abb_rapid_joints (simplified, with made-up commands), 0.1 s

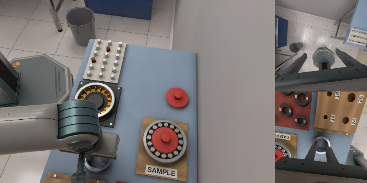R joints 102 87 -114 86 -89 78 -71, 453 -712 25, 0 0 -100, -93 36 0, 35. L joints 109 16 -89 103 -71 91 -93, 519 -14 252, 0 0 -100, 0 -100 0, 128. Torso joints 692. Camera 511 -854 620, 15 48 -87, 97 -23 4
T_ROB_R: MoveAbsJ [102.3,87.5,-114.0,86.0,-88.7,78.1,-70.9], v10, fine, tool0;
T_ROB_R: g_MoveTo 34.6;
T_ROB_L: MoveAbsJ [108.8,15.6,-89.4,102.6,-71.2,91.4,-92.5], v10, fine, tool0;
T_ROB_L: g_MoveTo 128.0;
Set_torso [692.2];

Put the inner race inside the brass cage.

T_ROB_R: MoveAbsJ [104.7,88.4,-111.2,89.9,-89.7,83.0,-67.7], v200, fine, tool0;
T_ROB_R: g_MoveTo 37.1;
T_ROB_L: MoveAbsJ [108.8,15.7,-89.4,102.8,-71.2,91.4,-92.5], v10, fine, tool0;
